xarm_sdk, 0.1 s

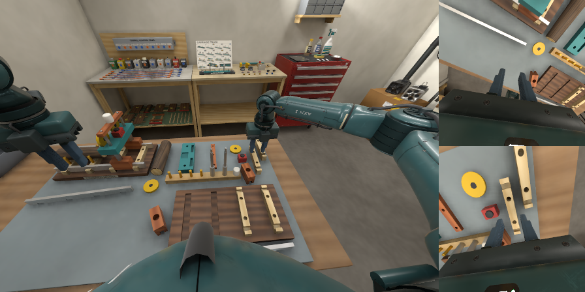R 532 -208 90, -1 0 -100, -4 -100 0, 36. L 379 321 242, 0 0 -100, 23 -97 0, 30. Base. Camera 112 -8 509, 73 -7 -67, -10 -100 0
right.set_servo_cartesian([532.2, -207.6, 89.7, -179.9, 0.4, -2.2])
right.set_gripper_position(275)
left.set_servo_cartesian([378.6, 321.1, 241.7, -179.8, 0.2, 13.4])
left.set_gripper_position(229)
base.move(0.0, 0.0, 0.0)

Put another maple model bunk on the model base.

right.set_servo_cartesian([537.0, -208.6, 71.0, -180.1, 0.1, -2.1])
left.set_servo_cartesian([378.5, 321.1, 241.7, -179.8, 0.2, 13.4])
